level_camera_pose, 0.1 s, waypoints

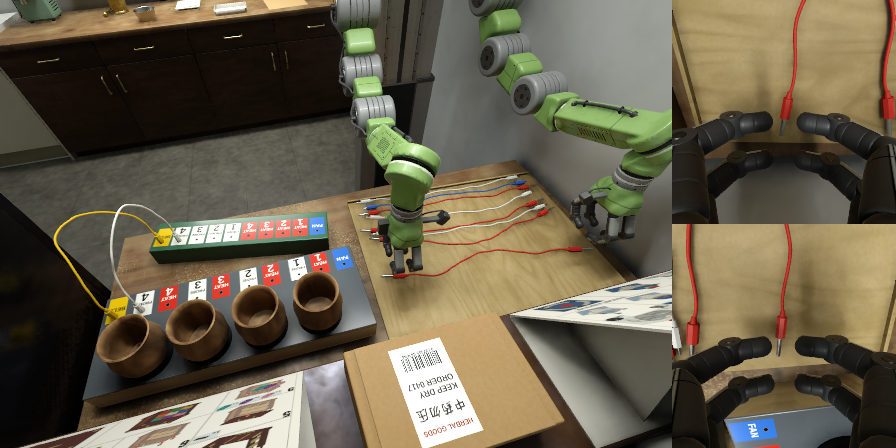R 118 603 420, 1 100 -4, 15 -4 -99, 17, tips 18 -17 131, 18 17 130, -18 16 130, -18 -17 130. L 574 602 487, 1 100 -5, -15 5 99, 18, tips 18 17 131, 18 -17 131, -18 -17 131, -18 17 131. Base. Camera 1544, -3 75 66, 100 4 0
R529651355501600496515496401017t500500500i500500500m500500500r500500500 L643650372501600495485505599018t500500500i500500500m500500500r500500500 B500500500

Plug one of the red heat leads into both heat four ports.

R537663356500600497509497400017t500501499 L638663372500600497491503600018t500500499m500500499r500500499
